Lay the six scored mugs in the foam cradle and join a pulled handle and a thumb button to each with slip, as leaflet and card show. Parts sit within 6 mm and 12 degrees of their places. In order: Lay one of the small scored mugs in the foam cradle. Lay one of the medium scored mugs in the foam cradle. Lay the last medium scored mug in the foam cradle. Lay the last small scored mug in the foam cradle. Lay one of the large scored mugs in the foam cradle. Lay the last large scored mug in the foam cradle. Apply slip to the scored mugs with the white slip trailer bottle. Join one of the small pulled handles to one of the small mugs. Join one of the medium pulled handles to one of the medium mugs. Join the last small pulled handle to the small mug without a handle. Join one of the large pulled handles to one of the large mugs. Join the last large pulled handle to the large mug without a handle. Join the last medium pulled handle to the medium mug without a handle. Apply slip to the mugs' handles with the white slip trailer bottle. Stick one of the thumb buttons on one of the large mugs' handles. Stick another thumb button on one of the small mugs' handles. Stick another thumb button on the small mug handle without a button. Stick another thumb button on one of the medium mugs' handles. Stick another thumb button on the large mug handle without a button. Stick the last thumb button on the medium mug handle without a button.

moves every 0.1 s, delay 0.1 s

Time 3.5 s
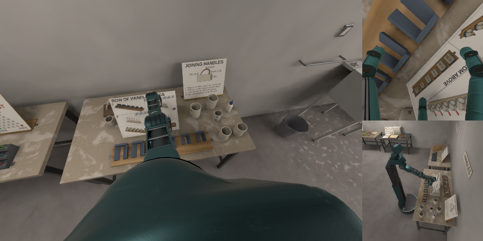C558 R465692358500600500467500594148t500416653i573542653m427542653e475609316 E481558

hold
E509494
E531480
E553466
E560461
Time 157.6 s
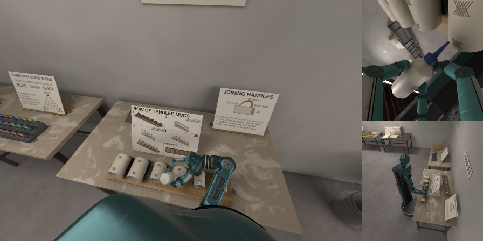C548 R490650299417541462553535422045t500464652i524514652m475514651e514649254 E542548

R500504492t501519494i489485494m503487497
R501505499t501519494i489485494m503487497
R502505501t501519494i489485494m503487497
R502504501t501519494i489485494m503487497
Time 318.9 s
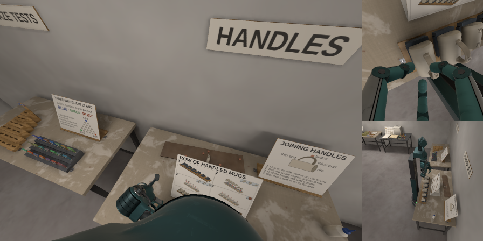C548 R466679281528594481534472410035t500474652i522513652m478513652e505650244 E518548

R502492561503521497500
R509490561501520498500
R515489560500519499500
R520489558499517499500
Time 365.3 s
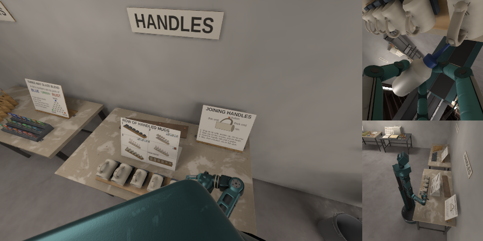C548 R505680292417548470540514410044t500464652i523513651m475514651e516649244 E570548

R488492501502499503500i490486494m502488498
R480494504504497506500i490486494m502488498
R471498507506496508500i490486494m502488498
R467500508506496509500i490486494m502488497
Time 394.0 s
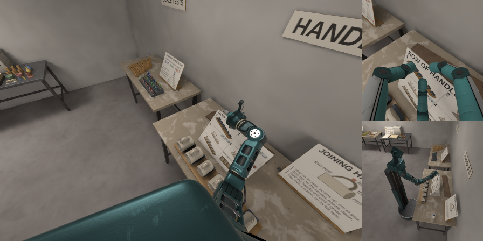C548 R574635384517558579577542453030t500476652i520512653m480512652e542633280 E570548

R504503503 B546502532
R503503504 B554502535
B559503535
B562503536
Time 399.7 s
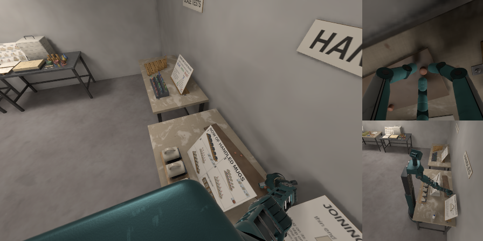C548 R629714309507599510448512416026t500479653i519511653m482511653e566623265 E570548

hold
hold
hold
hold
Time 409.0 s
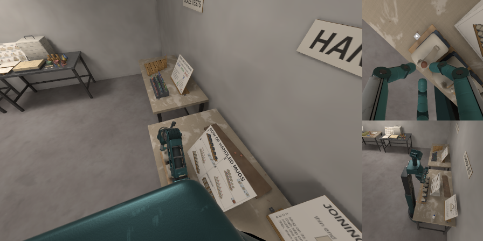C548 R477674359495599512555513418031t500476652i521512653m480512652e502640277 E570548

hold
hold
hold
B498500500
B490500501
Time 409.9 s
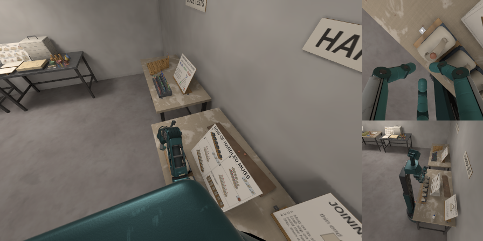C548 R476672359494599511555513418031t500476652i521512653m480512652e503639278 E570548

B444500504
B439500505
B436500505
B434500505
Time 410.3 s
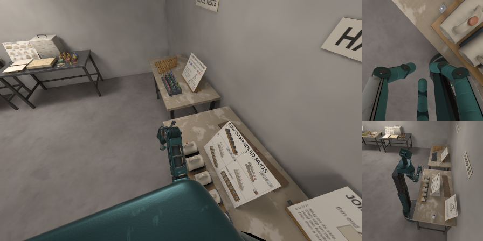C548 R476672359495599511555512418031t500476652i521512653m480512652e505639278 E570548

B434499505
B437499505
B441500503
B446500502
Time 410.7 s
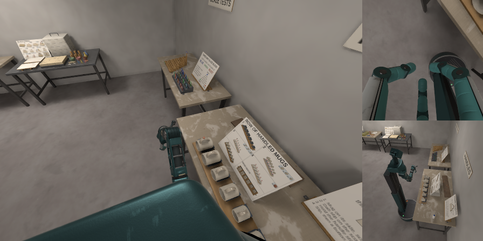C548 R477672359495599511555512418031t500476652i521512653m480512652e506639279 E570548

B454500503
B462500503
B472500502
B483500502
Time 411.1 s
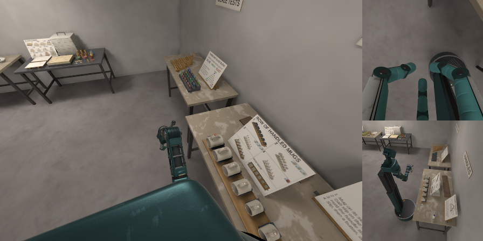C548 R477672359495599511555512418031t500476652i521512653m480512652e505639278 E570548

hold
B500500503
B503500509
B506500516
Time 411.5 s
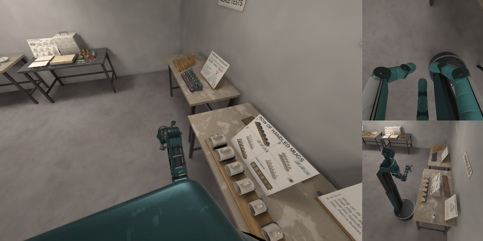C548 R477672359495599511555512418031t500476652i521512653m480512652e502639277 E570548

B508500523
R498500500 B509500530
B511500537
R500500500 B514500543
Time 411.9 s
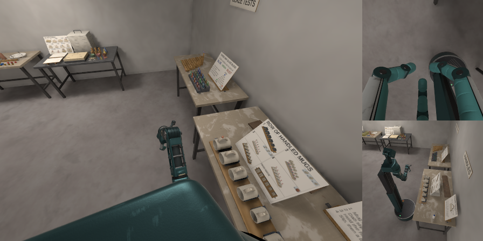C548 R477672359495599511555512418031t500476652i521512653m480512652e503639277 E570548

B516500548
B518501553
B519501559
R499500500 B520501563
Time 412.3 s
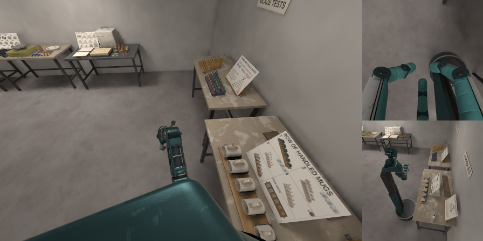C548 R476672359495599511555512418031t500476652i521512653m480512652e502639277 E570548

B522501567
B524501572
B524502575
B525502578
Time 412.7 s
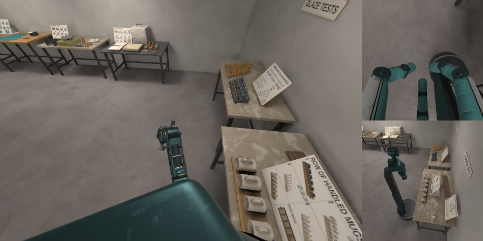C548 R476672359495599511555512418031t500476652i521512653m480512652e502639277 E570548

R499500500500499500500 B526502580
B526502581
B527502583
B527502584
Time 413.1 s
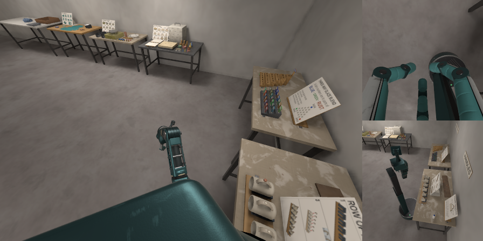C548 R476672359495599511556512418031t500476652i521512653m480512652e502639277 E570548

B527502584
B527502582
B527502581
B526502581
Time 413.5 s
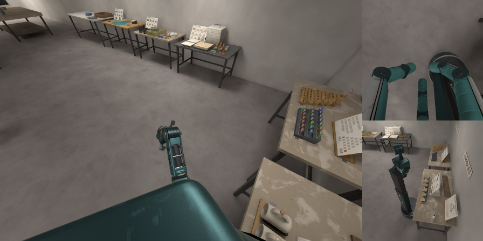C548 R476672359495599511556512418031t500476652i521512653m480512652e502639277 E570548

B525502579
B524502575
R500500500 B524502571
B523502568
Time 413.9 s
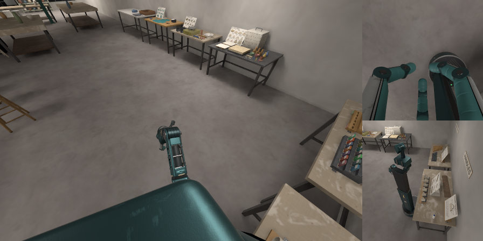C548 R476672359495599511556512418031t500476652i521512653m480512652e502639277 E570548

B521502563
B519502559
R500500500 B518502553
B516501548
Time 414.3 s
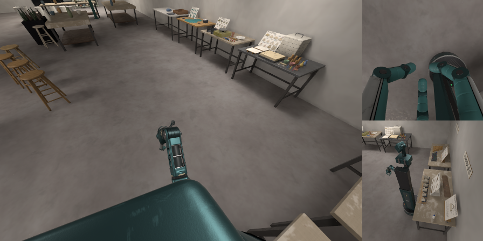C548 R476672359495599511556512418031t500476652i521512653m480512652e502639277 E570548

B514501542
B512501537
R500500500 B510501531
B508501525
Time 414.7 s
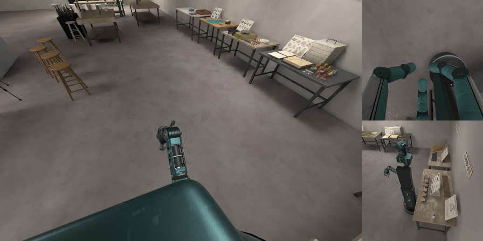C548 R476672359495599511556512418031t500476652i521512653m480512652e502639277 E570548

R500500500500501500500 B506501519
B504501512
R501500499
B501501498
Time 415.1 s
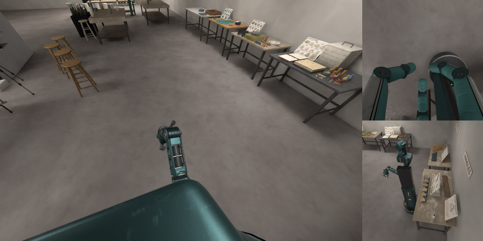C548 R476672359495599511555512418031t500476652i521512653m480512652e502639277 E570548

B502501492
R500499500 B504501485
B506501477
R502500501 B509501470
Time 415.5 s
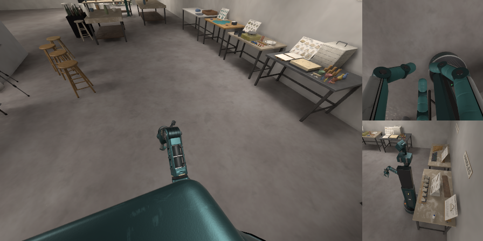C548 R477672359495599511555512418031t500476652i521512653m480512652e502640277 E570548

B511500463
B512500456
B514500451
B516500446
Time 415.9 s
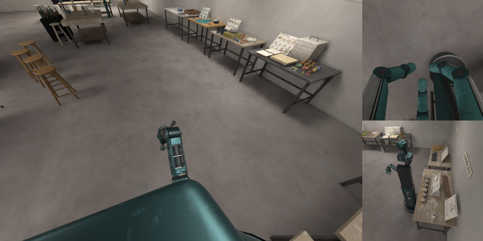C548 R477672359495599511555512418031t500476652i521512653m480512652e501639277 E570548

B517500439
B519499432
R502500500 B520499427
B521499424
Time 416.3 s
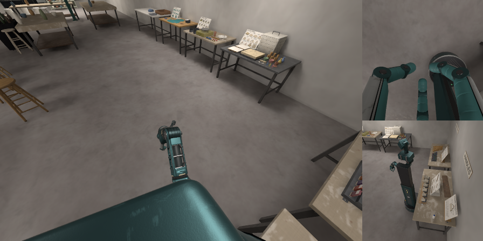C548 R477672359495599511555512418031t500476652i521512653m480512652e500639277 E570548

B522499421
B524498416
B524498413
B525498412
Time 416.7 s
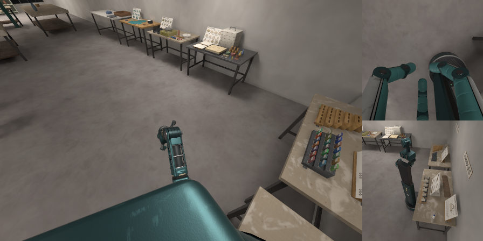C548 R477672359495599511555512418031t500476652i521512653m480512652e500639277 E570548

B526498411
B526498410
B525497409
B525497409
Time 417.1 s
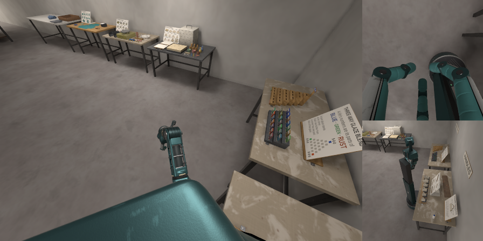C548 R477673359495599511555512418031t500476652i521512653m480512652e499639277 E570548

B525497412
B525497416
B525497418
B524497420
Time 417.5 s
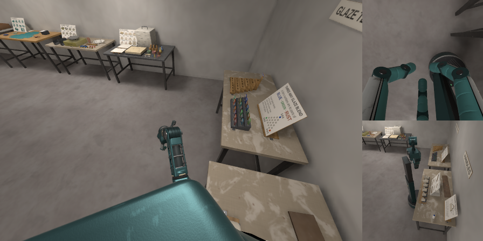C548 R477672359495599511555512418031t500476652i521512653m480512652e500639277 E570548

B523497424
B522498428
B521498433
B519498437
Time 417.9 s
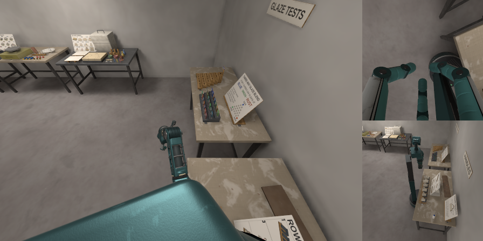C548 R477672359495599511555512418031t500476652i521512653m480512652e500639277 E570548

B518498441
B516498447
R499500499 B515498452
B513498458
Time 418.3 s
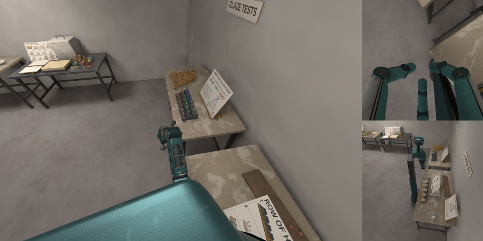C548 R477672359495599511555512418031t500476652i521512653m480512652e500639277 E570548

B511498464
R499499500 B509499470
B508499476
B506499482
